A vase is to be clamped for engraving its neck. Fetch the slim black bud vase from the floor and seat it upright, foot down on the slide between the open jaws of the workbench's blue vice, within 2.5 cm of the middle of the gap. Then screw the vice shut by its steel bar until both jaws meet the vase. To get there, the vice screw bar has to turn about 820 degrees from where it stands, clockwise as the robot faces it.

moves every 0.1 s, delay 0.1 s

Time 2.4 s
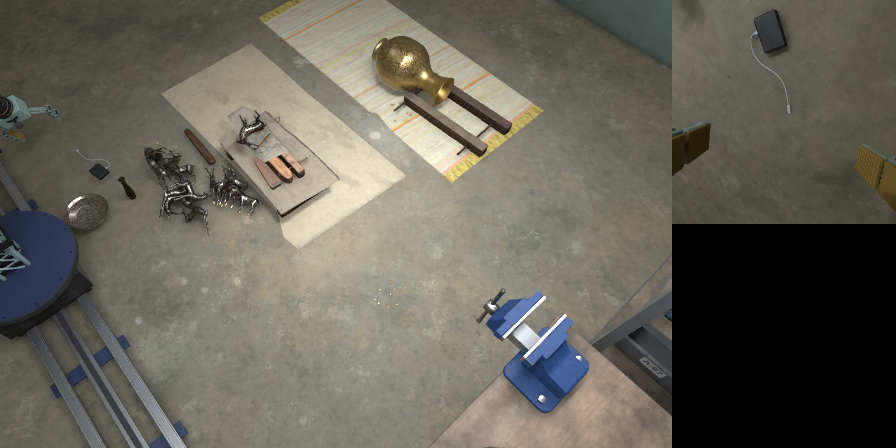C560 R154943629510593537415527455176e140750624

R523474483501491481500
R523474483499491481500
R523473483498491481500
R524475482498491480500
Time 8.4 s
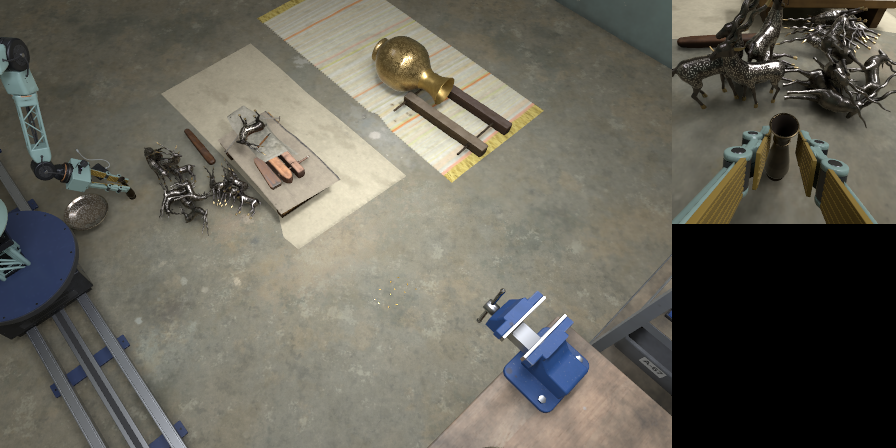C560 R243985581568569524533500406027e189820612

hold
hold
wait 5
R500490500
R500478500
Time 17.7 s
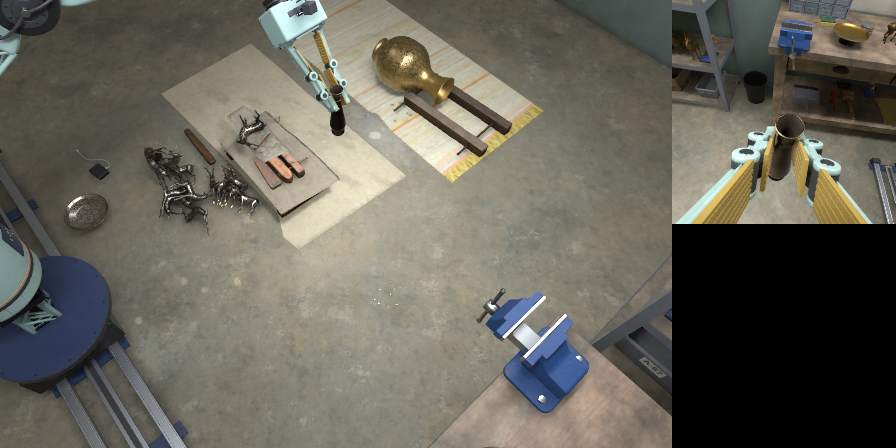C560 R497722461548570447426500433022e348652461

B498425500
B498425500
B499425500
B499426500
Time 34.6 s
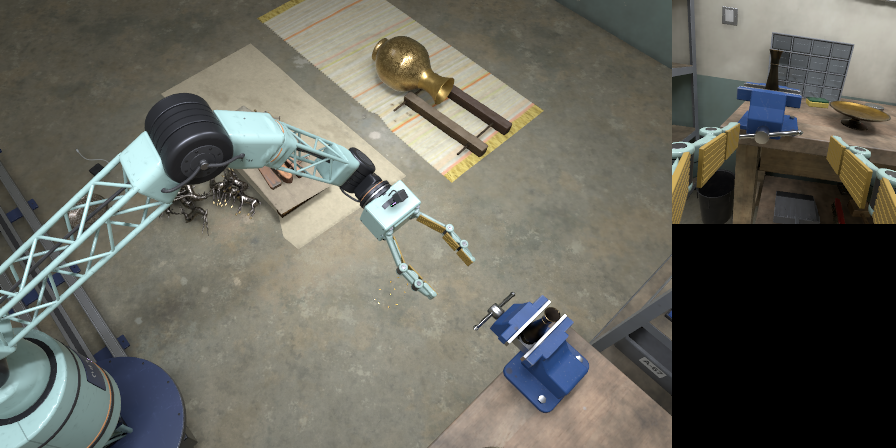C560 R561767371566520427426499433123e433669388

hold
hold
hold
hold
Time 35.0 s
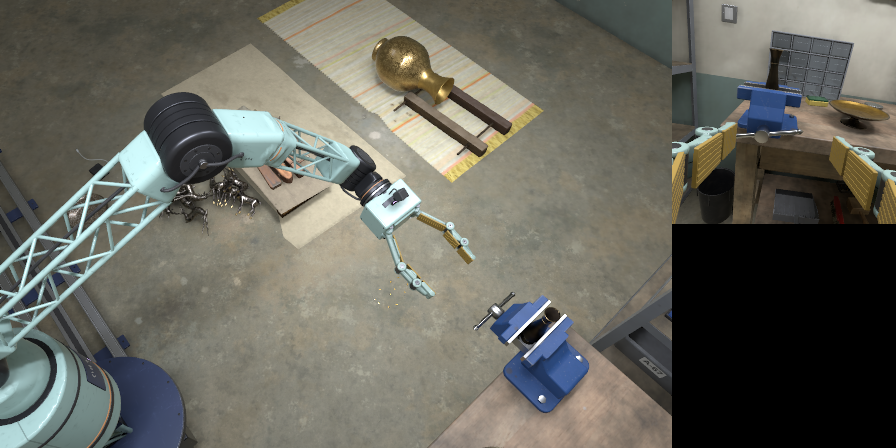C560 R561767372565521427425499433123e433668389

hold
hold
hold
hold
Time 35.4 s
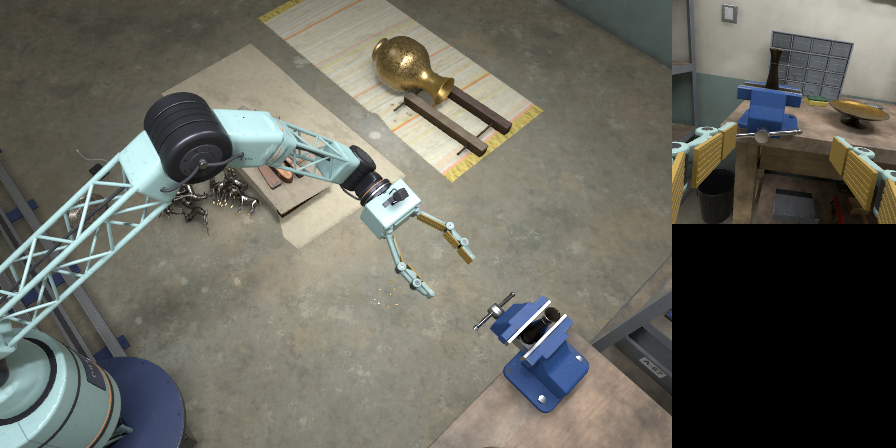C560 R561767372565521427425499433123e433668389

hold
hold
hold
hold
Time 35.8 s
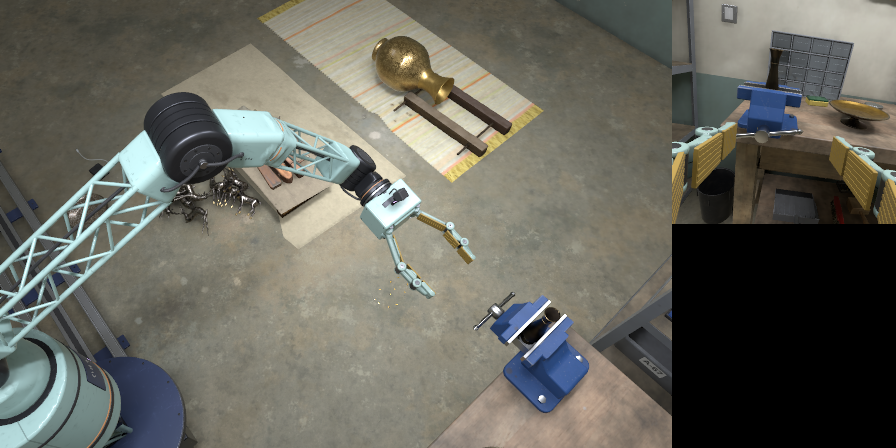C560 R561767372565521427425499433123e433668389

done
